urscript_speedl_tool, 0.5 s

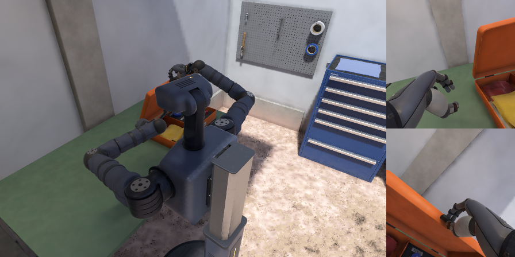R -109 656 1436, -30 88 36, -74 -46 50, 4, tips 16 48 122, 24 68 125, 6 68 124, -10 43 55, -22 42 51. L -247 811 1125, -4 86 51, 87 28 -40, 30, tips 15 -24 124, 24 -69 125, 7 -70 125, -10 -40 66, -21 -39 59. Base. Camera 1803, 0 58 82, 100 -1 0

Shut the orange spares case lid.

speedl(in_tool([-0.001, -0.100, -0.001, -0.30, 0.00, 0.04]), a=5) # right
rq_move(255) # right
set_thumb([0.000, 0.000, 0.000]) # right
set_index([0.000, 0.000, 0.000]) # right
set_middle([0.000, 0.000, 0.000]) # right
set_ring([0.000, 0.000, 0.000]) # right
set_little([0.000, 0.000, 0.000]) # right
speedl(in_tool([0.000, 0.000, 0.000, 0.00, 0.00, 0.00]), a=5) # left
rq_move(174) # left
set_thumb([0.000, 0.000, 0.000]) # left
set_index([0.000, 0.000, 0.000]) # left
set_middle([0.000, 0.000, 0.000]) # left
set_ring([0.000, 0.000, 0.000]) # left
set_little([0.000, 0.000, 0.000]) # left
set_base([0.000, 0.000, 0.000])
